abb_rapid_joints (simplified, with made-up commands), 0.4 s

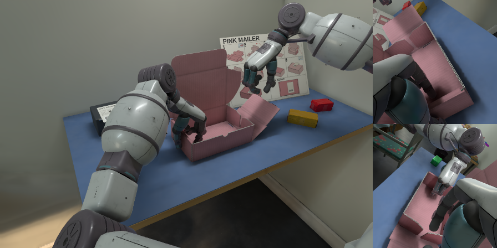R joints 106 32 -60 76 102 -86 -55, 815 -91 159, 0 0 -100, -12 99 0, 16, tips 25 16 146, 29 59 141, 8 45 100. L joints 82 34 -38 89 75 -90 -42, 777 170 28, -2 13 -99, -19 97 13, 27, tips 21 -25 153, 22 -90 155, 9 -55 93. Torso joints 362. Base. Camera 128 387 541, 80 -26 -54, -31 -95 0
T_ROB_R: MoveAbsJ [105.8,31.8,-59.6,76.3,101.9,-86.4,-55.4], v10, fine, tool0;
T_ROB_R: g_MoveTo 15.6;
T_ROB_R: Set_thumb [25.2,16.0,145.5];
T_ROB_R: Set_index [29.5,59.3,140.9];
T_ROB_R: Set_middle [8.3,44.6,100.3];
T_ROB_L: MoveAbsJ [81.5,33.7,-37.9,88.9,74.9,-90.1,-42.5], v10, fine, tool0;
T_ROB_L: g_MoveTo 27.0;
T_ROB_L: Set_thumb [21.3,-25.1,152.8];
T_ROB_L: Set_index [21.9,-90.4,154.7];
T_ROB_L: Set_middle [8.8,-54.5,93.2];
Set_torso [362.1];
Set_base [0.0,0.0,0.0];

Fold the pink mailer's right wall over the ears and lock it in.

T_ROB_R: MoveAbsJ [105.8,31.5,-59.7,75.6,101.8,-86.5,-55.7], v10, fine, tool0;
T_ROB_R: g_MoveTo 84.8;
T_ROB_R: Set_thumb [21.6,-13.3,151.9];
T_ROB_R: Set_index [21.6,129.2,152.7];
T_ROB_R: Set_middle [8.3,53.5,94.1];
T_ROB_L: MoveAbsJ [81.5,33.5,-38.9,88.2,73.4,-90.0,-42.4], v20, fine, tool0;
T_ROB_L: g_MoveTo 34.1;
T_ROB_L: Set_thumb [21.3,-25.4,152.7];
T_ROB_L: Set_index [18.9,-105.4,154.7];
T_ROB_L: Set_middle [8.9,-54.3,93.5];
Set_base [-0.1,0.0,0.0];
